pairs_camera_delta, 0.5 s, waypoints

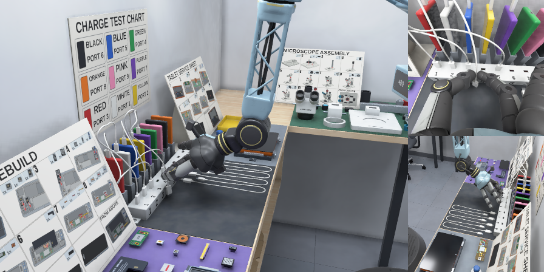R -96 103 1108, -80 43 42, 28 -35 89, 1, tips 0 -12 175, 30 123 159, 0 12 178, -30 125 157. Base. Camera 574, 1 -93 -36

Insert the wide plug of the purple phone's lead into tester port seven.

position x=+6 y=-10 z=-8 grip=-1 thumb thumb_x=+0 thumb_y=+2 thumb_z=+0 index index_x=+0 index_y=+2 index_z=-2 middle middle_x=+0 middle_y=-3 middle_z=-1 ring ring_x=+0 ring_y=+0 ring_z=+0 | base forward=+0 left=+0 turn_left=+0.0
